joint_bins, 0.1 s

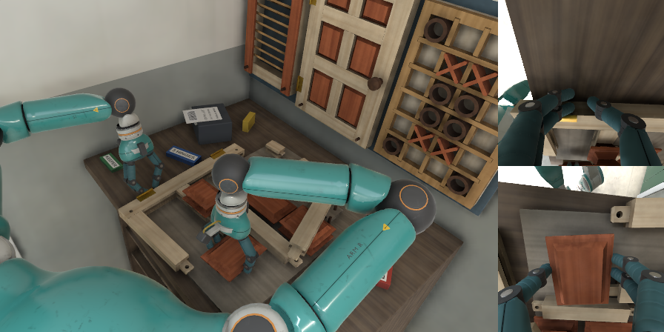R joints 128 69 -73 136 113 -88 33, 333 -123 60, 0 -1 -100, 46 89 -1, 84, tips 0 -51 146, 12 51 147, -12 50 147. L joints 116 70 -77 96 -61 83 20, 506 152 31, -17 -29 -94, 86 -51 0, 18, tips 0 18 146, 12 -17 147, -12 -17 146. Torso joints 369. Base. Camera -155 -243 742, 75 14 -65, 24 -97 6

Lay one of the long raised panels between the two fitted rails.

124 127 126 131 122 131 131 141 128 128 128 128 128 128 128 128 128 128 128 128 128 128 128 128 36 128 128 128 128 128 128 128 128 128 128 128 128 128
